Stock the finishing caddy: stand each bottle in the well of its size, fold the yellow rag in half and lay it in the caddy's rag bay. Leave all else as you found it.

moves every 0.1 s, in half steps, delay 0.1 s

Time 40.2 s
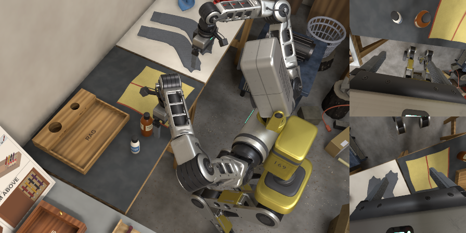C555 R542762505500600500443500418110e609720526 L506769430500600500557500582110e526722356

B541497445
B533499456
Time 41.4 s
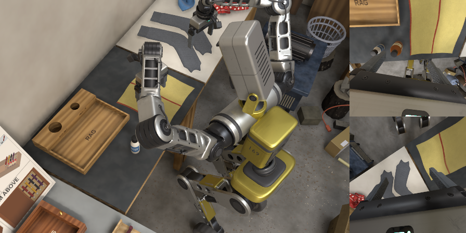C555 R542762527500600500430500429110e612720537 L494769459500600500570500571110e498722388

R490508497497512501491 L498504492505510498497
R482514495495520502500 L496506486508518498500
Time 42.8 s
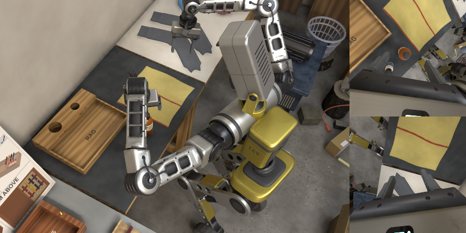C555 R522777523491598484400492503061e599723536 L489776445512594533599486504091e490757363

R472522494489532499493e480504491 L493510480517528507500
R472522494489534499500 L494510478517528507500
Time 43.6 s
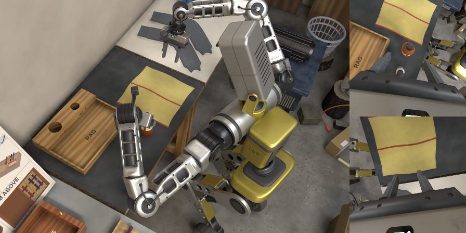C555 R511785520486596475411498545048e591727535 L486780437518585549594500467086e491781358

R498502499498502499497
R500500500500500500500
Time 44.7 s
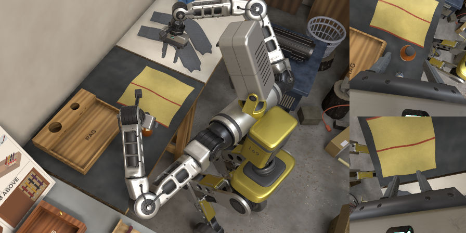C555 R511785520486596475411499546045e591727534 L489791443518585549594500466080e491785358

L509542525
L507530517500500500489
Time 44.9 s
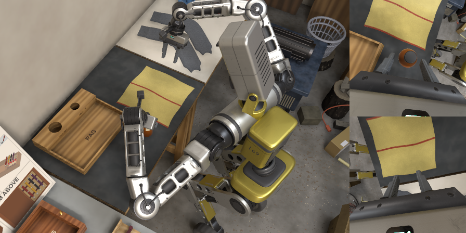C555 R511785520486596475411499546045e591727534 L491798447518585549594500466067e492785358

L502516508
L501504503500498500460
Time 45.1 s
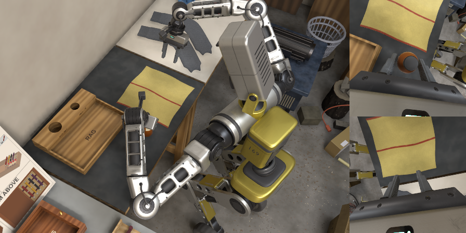C555 R511785520486596475411499546045e591727534 L491800449518585549594500466056e492785358

L500500500502500501460e504494497
L500500500502500501490e504496497
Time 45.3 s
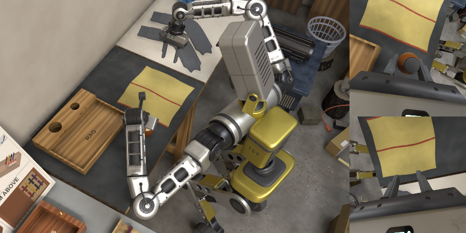C555 R511785520486596475411499546045e591727534 L491801449518585549594500466047e492785358

L500500500500500500490
L500496500500500500490
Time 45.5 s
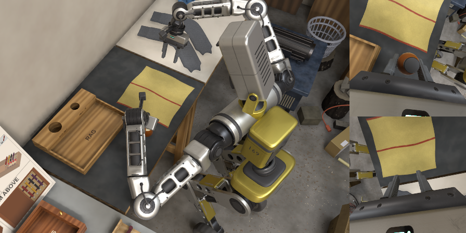C555 R511785520486596475411499546045e591727535 L491801449518585549594500466048e492785358

L500482500
L497462501
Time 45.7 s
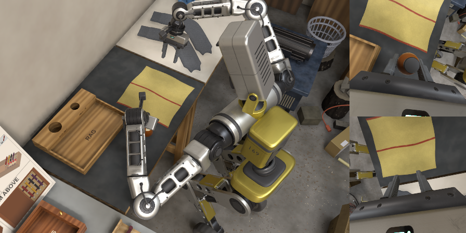C555 R511785520486596475411499546045e591727535 L491800449518585549594500466048e492784358

L487438500500498500500
L470422497498492499500
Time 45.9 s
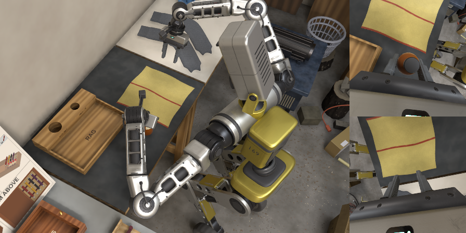C555 R511785520486596475411499546045e591727535 L491797449518585549594500466048e491782358

L441432495497484501500
L413456496497478501500
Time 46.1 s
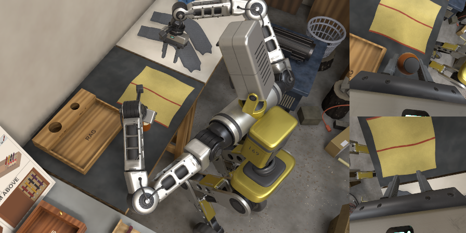C555 R511785520486596475411499546045e591727535 L488789449517586549595499469048e490775359

L396480494497474501500
L390496493496472503500
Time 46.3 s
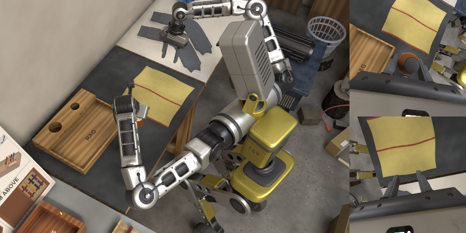C555 R511785520486596475411499546045e591727535 L479783449513586549597499476048e489769360

L389502495496472503500
L389504495497472501500
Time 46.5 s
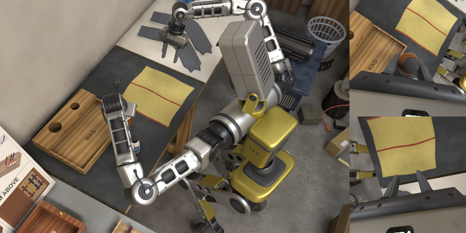C555 R511785520486596475411499546045e591727535 L467783448507587549599499487048e489766361

L387504494499470502500
L388504492501470503500
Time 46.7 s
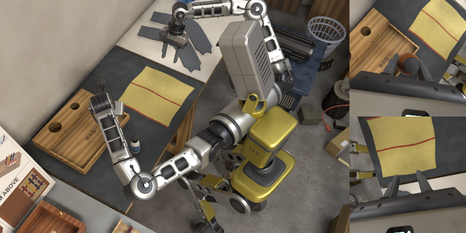C555 R511785520486596475411499546045e591727535 L451783447501587548600499500048e488759365

L388504492501470503500
L387504494501472503500
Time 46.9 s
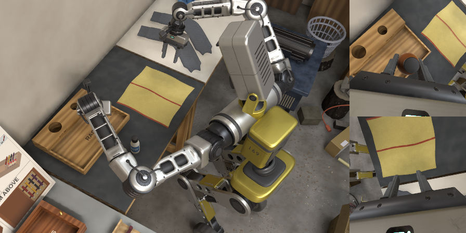C555 R511785520486596475411499546045e591727535 L439783446495587549599500511048e486755368

L387504494501472503500
L387504494504470502500
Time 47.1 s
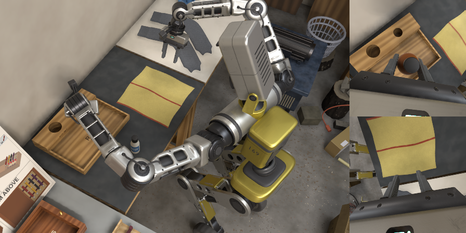C555 R511785520486596475411499546045e591727534 L427784446490587548598500521048e484750374

L390504493505470503500
L398506495504474502500
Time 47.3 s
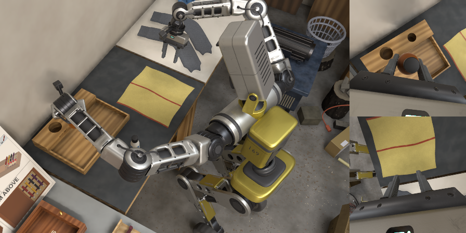C555 R511785520486596475411499546045e591727534 L415784445484586548595500532048e482748381

L425510496504482502500
L455516499503488504500
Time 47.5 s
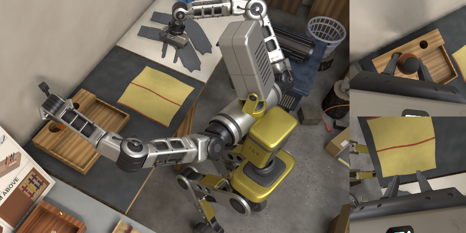C555 R511785520486596475411499546045e591727534 L405785445480586547592499540048e479748388

L479512498
L494504499500498500500
